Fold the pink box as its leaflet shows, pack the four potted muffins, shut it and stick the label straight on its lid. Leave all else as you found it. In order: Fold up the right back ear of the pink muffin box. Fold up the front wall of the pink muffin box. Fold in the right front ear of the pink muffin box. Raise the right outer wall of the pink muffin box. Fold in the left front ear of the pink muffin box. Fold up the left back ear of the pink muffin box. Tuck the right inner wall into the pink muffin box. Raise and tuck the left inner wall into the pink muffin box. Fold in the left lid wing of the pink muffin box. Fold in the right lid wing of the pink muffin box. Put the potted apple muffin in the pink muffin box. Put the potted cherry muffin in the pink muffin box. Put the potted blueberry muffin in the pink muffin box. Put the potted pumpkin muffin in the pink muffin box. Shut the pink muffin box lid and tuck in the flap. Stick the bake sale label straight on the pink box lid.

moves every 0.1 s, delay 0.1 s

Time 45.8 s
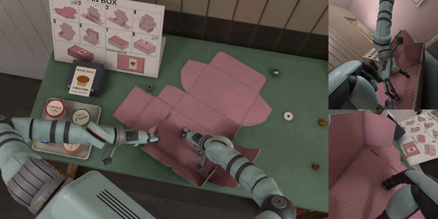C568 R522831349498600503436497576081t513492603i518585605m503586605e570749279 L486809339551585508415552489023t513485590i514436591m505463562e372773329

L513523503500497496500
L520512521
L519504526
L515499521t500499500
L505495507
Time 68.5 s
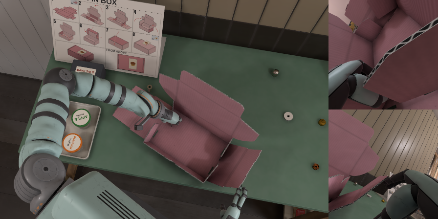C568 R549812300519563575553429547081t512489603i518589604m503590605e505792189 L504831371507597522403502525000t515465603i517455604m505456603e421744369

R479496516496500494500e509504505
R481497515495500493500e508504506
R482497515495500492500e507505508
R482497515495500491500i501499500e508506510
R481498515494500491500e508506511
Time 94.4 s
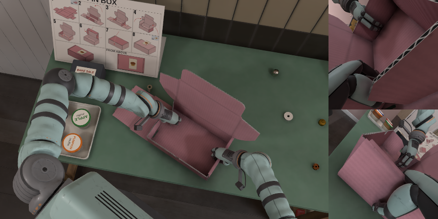C568 R546830334493600506420491560007t513528604i518546604m504548604e580762254 L504831371507597522403502525000t514465603i517456603m505456603e422744369

Rt501509497m500501500
hold
Rt501509498
Rt501512497i500498500m500499500
R503517498t502522492i499491497m500496499
Rt504532484i499484493m500492497
Rt504533482i499484492m500492496
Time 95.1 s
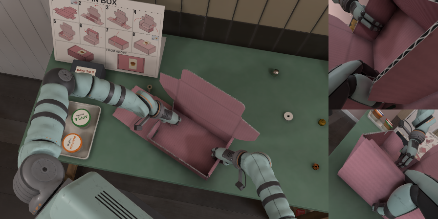C568 R546830334493600506420491560006t513529604i517546604m504547604e580762254 L504831371507597522403502525000t514465603i517456603m505456603e422744369

Rt504534482i499484492m500493496
hold
R503518498i498485492
hold
Lt501486494i500509497m500504499
Lt500495498i500503499m500501499
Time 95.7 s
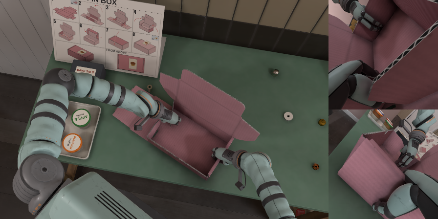C568 R546830334494600506420492560004t513529604i517545603m503546603e580762254 L504831371508597522403502525000t514465603i517456603m505456603e422744369

Lt500501500i500499500m500499500
Lt500501500m500499500
Lt500502500i500497500m500498500
Lt500503501i500497501m500498500
Lt500508501i500492501m500492500
Lt500517502i501483502m500486501
Lt500526502i501474502m499483501
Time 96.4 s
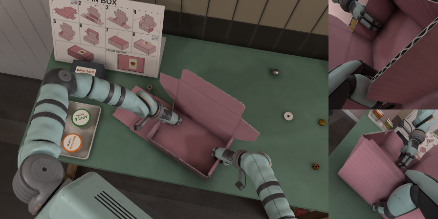C568 R546830334494600506420492560004t513529604i517545603m503546603e580762254 L504831371507597522403502525004t513467601i517453601m505448604e422745369

Lt500531503i502470503
Lt500532503i502469503m499492501
Lt501529501i502472501
Lt502526500i502475500
Lt503527500i503478500
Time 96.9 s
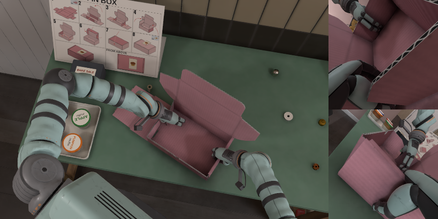C568 R546830334494600506420491560004t513529604i517545603m503546603e580762254 L504831370508597521403502525038t511482603i517430604m504434605e422744369

Lt502508502i501500502m500502500
Lt502501501i500515501
L497512505t502499501i499519501
L497510505
L498506505
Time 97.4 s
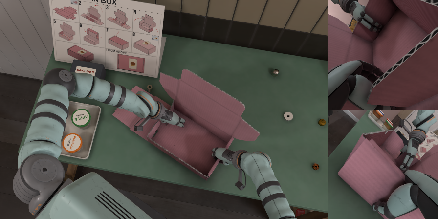C568 R546830334494600506420492560004t513529604i517545603m503546603e580762254 L504831370508597521403502525039t511481603i518423605m504436605e422744369

L499498504i500514500
L499488502
L500474500t501497500i500509500m500501500
L500463499t500505500i500499500m500498500
L499461496499497500500
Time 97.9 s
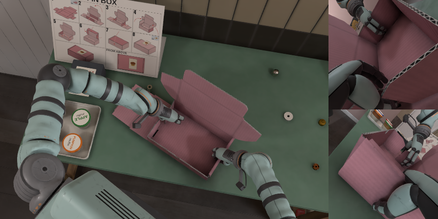C568 R546830333493600506420490559004t513530604i517546604m503547603e580762253 L503820370507597522403501525032t513481604i518438605m504437605e418737371

L497464491498494499500
L496475486497490498500
L496487483496486497500
L496494482495483496500
L496497481496483496500
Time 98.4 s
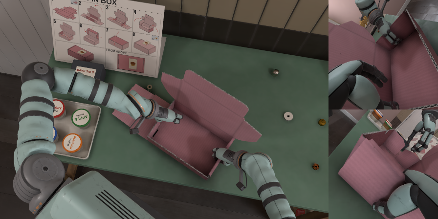C568 R546830333492599507420490559004t513530604i517545604m503547603e580763253 L500808363507598519400506507040t512487604i518434605m504434605e409737370

L496498481496483496500
L496498481496483496500
L496498481496484496500
L495498481496484496500
L495498481496483496500
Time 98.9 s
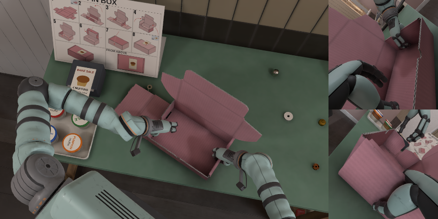C568 R546830333492599507420490559004t513530604i517545604m503547603e580763253 L496806350510599514405514471040t512487604i518434605m504434605e402752363

L496498481496483496500e500523489
L496500481496484496500e501524488
L497505483496485496500e501527485
L499519491497489498500e501526484
L503530500498494499500e501519487
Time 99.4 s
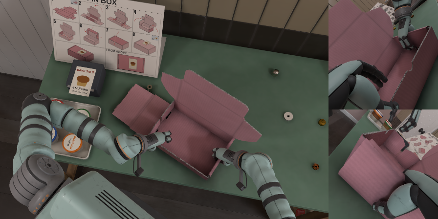C568 R546830333492599507420490559004t513530604i517546604m503547603e580763253 L494809340514598510419517445040t512487604i518434605m504434605e402766356

L508523509e503508495
L511510515e507499503
L511503515500500500500e507496505
L508501512
L505500508
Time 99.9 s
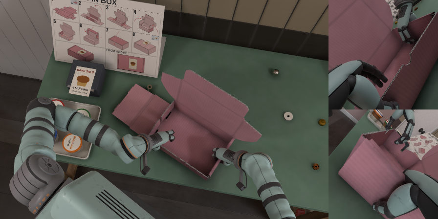C568 R546830334492599507420490559004t513530604i517546604m503547603e580763253 L498815345515598510420518443041t513488604i518434605m504434605e404767356

hold
hold
L503501503t499496500
L504501504
L504500505
L504500505t499494500
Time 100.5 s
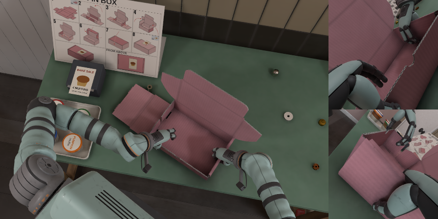C568 R546830334492599507420490559004t513530604i517545604m503547603e580763253 L498815346515598510420518443044t513491604i518434605m504434605e405767356

Lt499492500
Lt498491500
Lt498490500
Lt498489500
hold
Lt498489499
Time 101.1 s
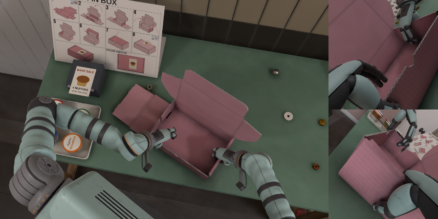C568 R546830334492600506420490559004t513530604i517545604m503547603e580762253 L499815346515598510420518443044t513491605i518434605m504434605e405767356

Rt504530484i500486493m501494497 Lt498489499
R501518499t503524489i500490495m501496498 Lt499488498
Rt502520492i500493497m501498499
Rt502517494i500494498 Lt500489498
R500518498t501515495i500496499m500499500
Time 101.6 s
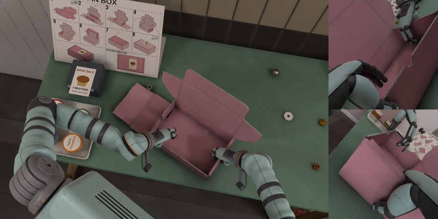C568 R546830334492599507420490560005t513530604i517546604m503547604e580763253 L499815346514598510420518443041t512488605i518434605m504434605e405767356

Rt501513496i500496499m500499500 Lt500489499
Rt501512496i500497499
Ri500498499m501500500
Rt501511497 Lt501489499
hold
Ri500499500
Rt501508498
Rt500503499 Lt502490498
R500517499t500499500i500500499m500501500 L502500502
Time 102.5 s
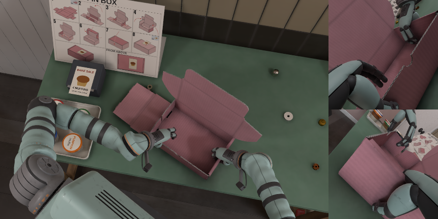C568 R546830334492599507420489560007t513528605i517547604m504548604e580763253 L499815347514598510420518443040t512487605i518434605m504434605e405767356

Rt500499500i500501500 L501500501
R499518499t500499500i500502500m500503500 Lt502491499
Rt500499499i500503500m500503500 L502500501t502493499
Rt500498499i500503500m500503500 Lt501494500
R500518498i500502500 Lt501495500
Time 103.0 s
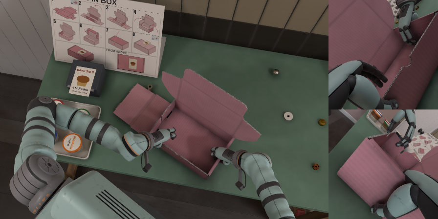C568 R545830334492599507420489560013t513524605i517549604m504551604e580763253 L498816346515598510420518443037t513484604i518434605m504434605e404767356

Lt501496500
hold
Rt500501500 Lt501497499
hold
Lt500498499
Rt500502500 Lt500498500
hold
Rt500501500i500501501m499500501 Lt499499500
R502515497499500500500i500499501m499497501 L501500501t499499500
R502512496499501500500
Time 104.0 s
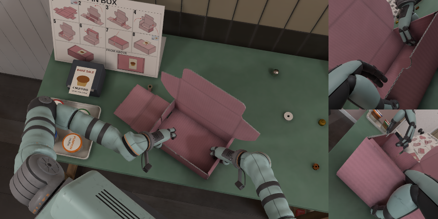C568 R545830335492599507420489560016t513523605i517551605m504552605e580763253 L498815346515598510420518443038t513485604i518434605m504434605e404767356

R503509496499501500500i500497501m500496501 L501500500t499500500
R503506496i500496500m500495500
R503503496i500495500m500495500 L500499499t499500500
R502501497i500494500m500494500 Lt499500500
R501501497i500495500m500499500e501498500 Lt499501500
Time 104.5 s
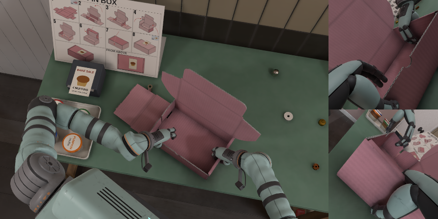C568 R546829334492599506421490561011t513523605i517547605m503547606e580762252 L498816347514598510420518443039t513485604i518434605m504434605e404767356

R501501497t500504499i500498499m500499499 Lt499501500
Rt500508498i500497498m500498498
Rt501511497i500496497m500497498 Lt500501500
Rt501509498
Rt501509498i500495498m500496499
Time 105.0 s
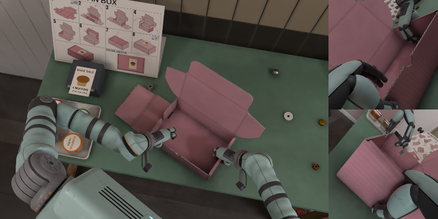C568 R546829334492599506421490561006t513526604i518544605m503545605e581761252 L498816346514598510420518443040t512486604i518434605m504434605e404767356

hold
hold
Rm501497498
L499499497
hold
hold
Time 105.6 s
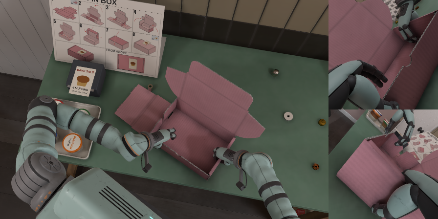C568 R546829334492599506421490561006t513526604i518543605m504544605e581761252 L498816346514598510420517443040t512487604i518434605m504434605e404767356

hold
L500490499t500496500i500504500m500504500
L499480499t500495500i500505500m500505500
L499476503501505501500m500505500
L500476508502511503500t500496500i500504500m500504500
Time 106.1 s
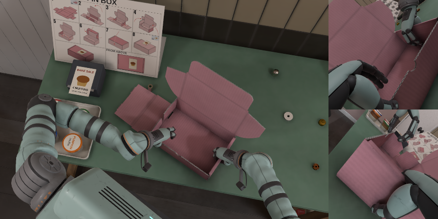C568 R546829334492599506421490561006t513526604i518544605m504544605e581761252 L498810346514598510419517444033t513484604i518438605m504438605e404766357

L501485513502514503500t501491498i500505499m500503499
L502495517502516503500t500499500i500501500m500502500
L502499518502518504500t501491498i500505499m500503499e499469513
L501499517502518504500t502480494i499513497m500508498e501469512
L502499517502518503500t500498500i500501500m500501500
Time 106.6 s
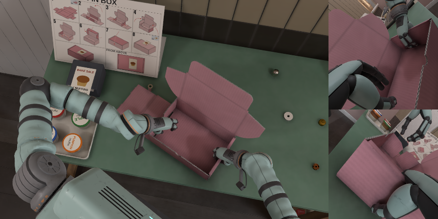C568 R546829334492599506421490561006t513526604i518543605m504544605e581761252 L499806355511599510405513471021t513476603i518443604m504443605e403751364

L502499517502518503500t499507502i500496501m500498501
L502499517502517504500
Rt502510497i499496498 L501499517502517504500m500497501
L502499517502518504500
L502499517502518504500t500502500
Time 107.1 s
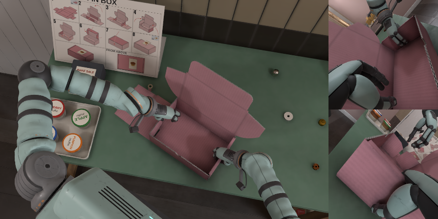C568 R546829334492599506421490561006t513526604i518544605m504544605e581761252 L500806366507599511401507508025t513479605i518442605m504442605e408732370

L502499517503518503500
L502499518503518503500
L502503517503517504500
L501509514502516503500
L499519506501511502500
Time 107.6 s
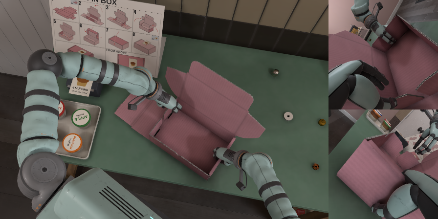C568 R546829334492599506421490561006t513526604i517544605m504544605e581761252 L501808376505599514408500540026t512480604i518442605m504441605e416728372

L498526500
L499524497501501500500
L499517497
L499508498500500500500
hold
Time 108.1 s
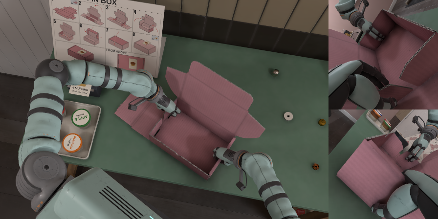C568 R546829334492599506421490561006t513526604i517544605m504544605e581761252 L500819376505599514410499544026t512480604i518442605m504441605e417737371

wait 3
Ri500497499m500496498 Lt500497500i500502500m500503500
Lt500495500i500504500m500505500
Lt500495500m500505500
Lt500495500i500504500m500505500
Lt500496500i500504500m500505500
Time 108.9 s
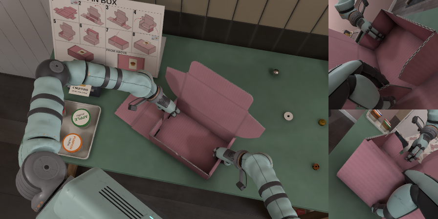C568 R546829334492599506421490561006t513526604i518544605m504544605e581761252 L500819376505599514410499544019t513476604i518445605m504445605e417737371

Lt500496500i500504500m500505500
Lt500496500i500504500m500505500
Lt500496500i500504500m500505500
Lt500496500i500504500m500506500
Lt500496500i500504500m500506500
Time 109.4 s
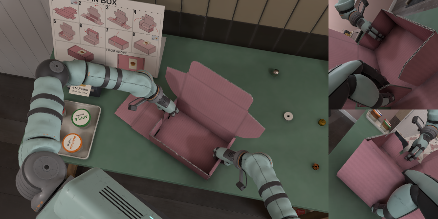C568 R546829334492599506421490561006t513526604i518544605m504544605e581761252 L500819376505599514410499544007t513471604i518450605m504452606e417737371

Lt500500499i500504500m500501499
Li500504500
Li500505500
Lt500494499i500502499m500504499
Lt501487497i500505497m500506498
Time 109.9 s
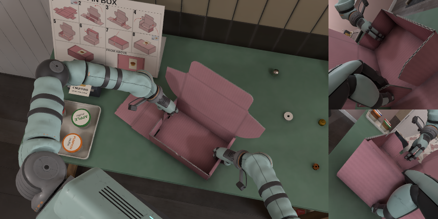C568 R546829334492599506421490561006t513526604i518544605m504544605e581761252 L500819376505599514410499544003t513471604i518456606m504454605e417737371

Lt502481493i499508495m500508497
Lt502481493i499508496m501509496
hold
Lt503483493
Li500509496
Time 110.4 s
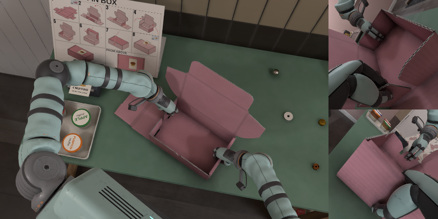C568 R546829334492599506421490561006t513526604i518544605m504544605e581761252 L500819376505599514410499544000t512467604i517457604m505454606e417737371

hold
Le503498501
L499500497502500499500
L500502496504500497500
L499503495505500497500
L499504495505500497500
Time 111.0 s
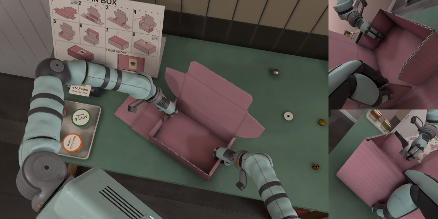C568 R546829334492599506421490561006t513526604i518544605m504544605e581761252 L501820375508598518410500544000t513467604i519458604m505455606e417735371

L499504496503500498500
hold
hold
hold
R500503499
R501505499
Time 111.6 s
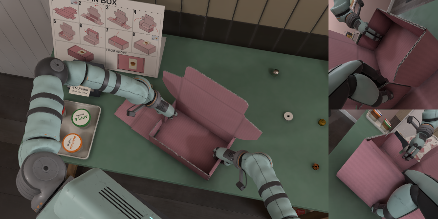C568 R546829334492599506421490561006t513526604i518544605m504544605e581761252 L500821374511597521410500544000t513467604i519457604m505455606e417735371

R501508498
R501511498
R501514498t500509498i500496498m500497499
R501516497
R502517497
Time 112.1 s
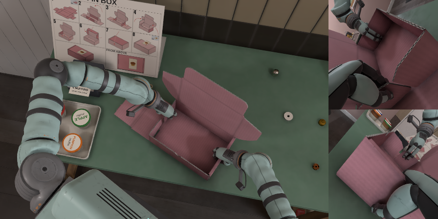C568 R546830334492599507421490561006t513525604i518543604m504544605e580762253 L500821374511597521410500544000t513467604i519457604m505455606e418735371

R502517497
hold
R502516497
L502500501
Lt503483493i498508496m499509495
hold
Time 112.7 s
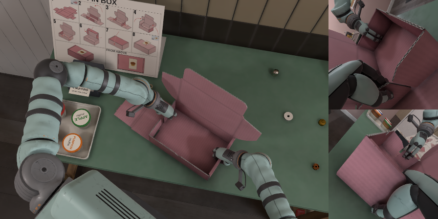C568 R546830334493600507421490561006t513525604i518543604m503543605e580762253 L500821374511597521410500544000t513467604i519457604m504455606e418735371

hold
R503511496t500505499i500498500m500499500 Lt502491497i499504498m501505498
R503505496t500499500i500499500m500499500 Lt501500500i501500500m502500500
R503501496499499500500i500501500m500501500 Lt500501500i501499500m502499500
R503497497498500498500t500498500i500501499m500501499 L501499500t500501500i501498500m501498500
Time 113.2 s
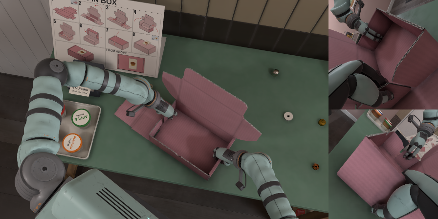C568 R546830334493600505421491560008t513524604i518544605m503544605e581761253 L500821374510597521410500544001t513469604i519457604m504454606e418735371

R501493497498500497500t500498500i500502499m500502499 L500496499t500501500i500497500m500498500
R499487497498500497500t500497500i500502499m500502499 L499492498t500502500i500497500m500497500
R499471498498500498500t500492500i500513501m500513500 L499486497t500509500i500491501m500490499
R498456499498500498500t500487500i500518501m500518500 L498480497t500514500i500485501m500485499
R496453501499502498500t500484500i500522501m500522501 L494472497499499499500t500516500i499482501m500484500
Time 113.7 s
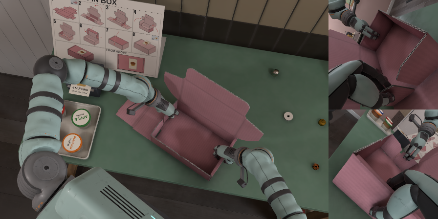C568 R547818333499600501421498561026t513517605i518555605m503555605e586752254 L500816374510597521410500544017t513476605i519448605m504445605e416731372

R493458504499506499500t500482500i500521501m500519501e508470506 L490468500498496499500t500511500e486478500
R488473507499511500500t500481500i499520500m500519500 L481478509496492498500e478485497
R484489511500515500500t500486500i499515500m500516500 L472491516494489497500
R480497513500517500500t500493500 L468499519493487497500
R480500512500517501500t501500500i500504500m500505500 L467502521492486497500
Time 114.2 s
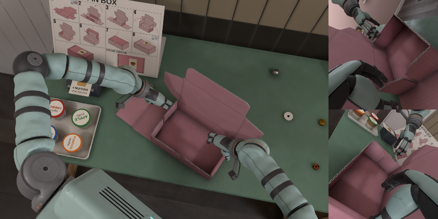C568 R540806338500600500436500577077t512493604i517582605m503582606e587742258 L489807380512598515404507528040t513487605i518435605m504434606e402725369

R481503512501517501500t500501500 L468503521492486496500
R482507511501517501500t500501500 L468503520493486496500
R487518507501513500500 L468503519493486497500
R493528504501507500500 L470503519493486497500
R497533501501503500500 L476502515495489497500
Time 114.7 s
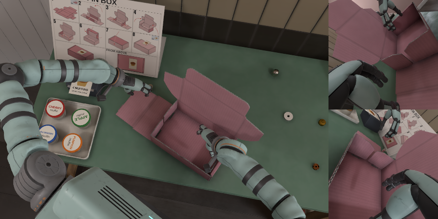C568 R532813344500600501457499590077t513495605i518584605m503584606e583747263 L473809390515599504401515503040t513487605i518435605m504434606e389730364

R499534499 L483501510497492498500
R500534498 L491500505498496499500
R501532498500500500500
R501519498
hold
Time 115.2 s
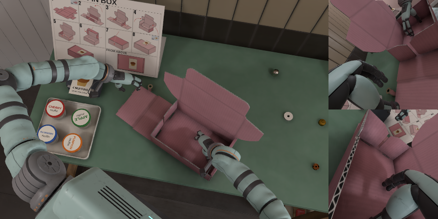C568 R532831344499600501458498591077t513495605i518584605m503583605e576760263 L466810395518598501402518492040t513487605i518435605m504434606e383733361

hold
R500500499
hold
Rt500501500
hold
L501498499
hold
Rt501501500m501501500
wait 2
Rt500502500 Li499498500m500501499
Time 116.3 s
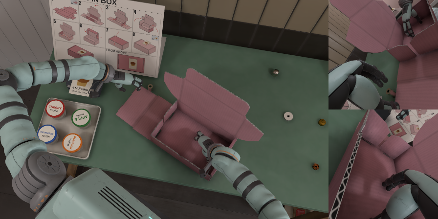C568 R532831344499600502458498591077t513494604i518584605m504583605e576760263 L467810394518598501402518492040t513487605i518435605m504434606e384733361

Rt500502501 Lt500505501i498493501m500509496
Lt500514501i497484501m500522483
Lt500520499i496482499m501527467
Lt500518498i496484498m501519466
Lt500512498m501509476
Li499495499m501502487
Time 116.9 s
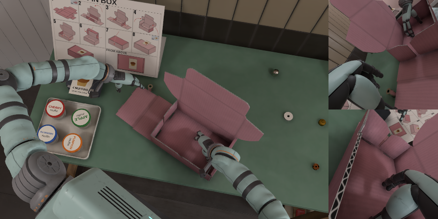C568 R532831344499600502458498591076t513495605i518584605m504583605e576760263 L467810395518598501402518492058t513508604i513413604m505463569e384733361

Rm500501501
hold
R500501498
R500504498m500502500 Lm500500499
R500506499t500501500
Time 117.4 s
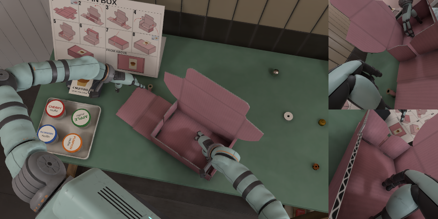C568 R532831344499600502458498591076t513495605i518584605m503583605e576760263 L467810394518598501402518492060t513510603i513412604m506464563e384733361

hold
hold
Rt501503500
R501507498m500503501
R501509498
L501500500t500494501i500502500
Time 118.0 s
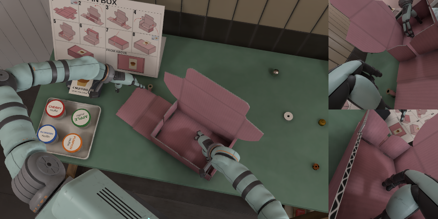C568 R532831344499600502458498591078t513493604i518584606m504582605e576760264 L466810394518598501402518492060t513510603i513412604m506464562e384733361

R501510497t500505501m500504501 L499515503t500490499i500507500e505510502
L497535507t500487495i500512493e507528499
R501511498m500504501 L497545507t500486488i500511490e508542495
Rt501505502 L499546504t500489488i500510487
Rm500505502 L500537500t500489491i500510491
